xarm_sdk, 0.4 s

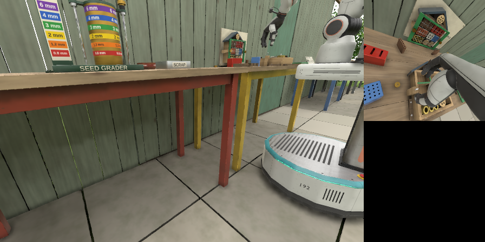R 499 -217 972, 0 -1 -100, 80 -61 1, 71, tips 22 20 177, 33 113 178, 9 112 178, -14 57 94, -30 56 85. Base. Camera -35 1263 807, 69 -64 -33, -68 -73 -2
arm.set_servo_cartesian([498.6, -217.1, 971.6, 179.6, 0.6, 52.7])
arm.set_gripper_position(442)
arm.move_thumb(21.5, 20.4, 176.8)
arm.move_index(33.4, 112.6, 178.0)
arm.move_middle(9.0, 112.4, 177.8)
arm.move_ring(-13.8, 57.2, 94.2)
arm.move_little(-30.5, 55.8, 84.7)
base.move(0.0, 0.0, 0.0)

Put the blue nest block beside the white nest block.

arm.set_servo_cartesian([506.0, -164.8, 970.6, 179.9, -0.1, 70.2])
arm.set_gripper_position(444)
arm.move_thumb(21.4, 20.7, 176.8)
arm.move_index(33.4, 112.7, 178.0)
arm.move_middle(9.0, 112.5, 177.8)
arm.move_ring(-13.8, 57.3, 94.1)
arm.move_little(-30.3, 55.8, 85.0)
